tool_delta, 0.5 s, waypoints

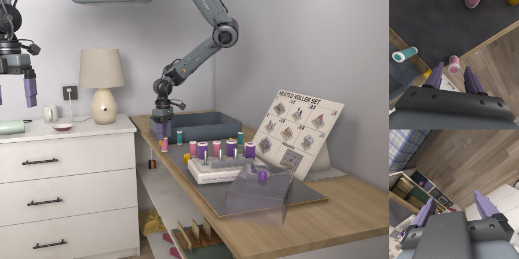R -475 152 957, 0 100 0, -98 0 21, 94. L -137 400 1548, 0 100 0, -45 0 -89, 50. Base. Camera 484, 0 24 97, 100 1 0

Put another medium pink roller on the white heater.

R499499501500500500500 L500500518500500500460 B500500500
